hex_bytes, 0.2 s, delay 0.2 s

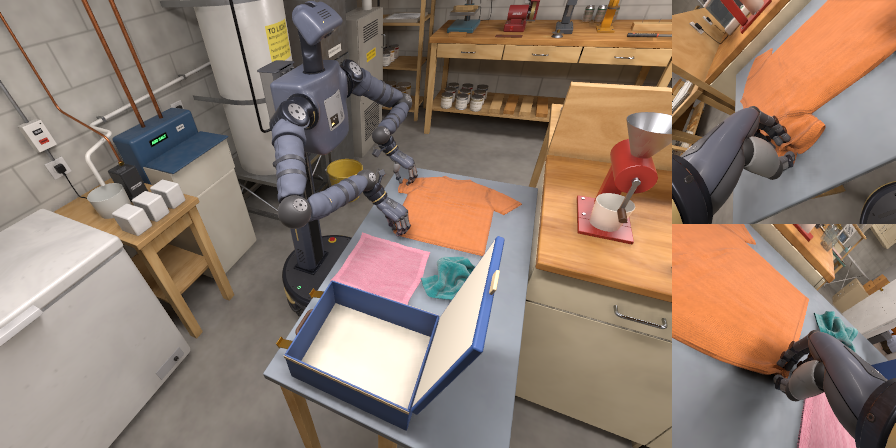R 151 838 953, 3 100 -2, 89 -3 -45, 13, tips 15 35 123, 21 62 125, 4 65 125, -13 60 122, -27 63 109. L 221 838 1252, 3 100 -2, -89 4 45, 17, tips 16 -33 123, 21 -65 124, 4 -66 125, -12 -63 122, -27 -65 109. Base. Camera 854, -6 64 77, 100 9 0

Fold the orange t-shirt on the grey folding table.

7FF80C802800800800E948008008008008008008008008008007F28008008008007F97F2801800800800D6F8027F180080080D8008008008008008128007FE812800800800800
